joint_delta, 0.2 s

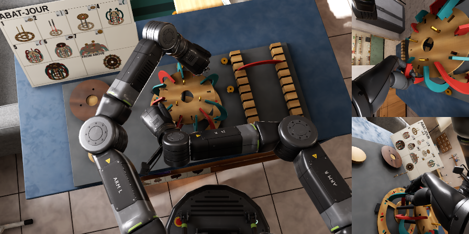R joints 75 -17 -86 84 30 -82 53, 398 256 168, 25 -11 -96, 73 67 12, 0, tips 15 40 125, 24 54 126, 6 55 125, -10 42 56, -22 41 51. L joints 81 30 -75 62 112 -79 -111, 582 131 187, 41 -19 -89, 63 77 13, 0, tips 15 -42 123, 23 -52 125, 6 -54 125, -10 -43 56, -22 -42 51. Torso joints 324. Base. Camera 138 190 1165, 27 1 -96, 0 -100 -1

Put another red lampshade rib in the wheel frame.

R512507500500528518516500t502519493i498491496m499492496r500500500l500500500 L503499501498501497500500t500486494i500503499m499509496r500500500l501501501 T499 B500500500
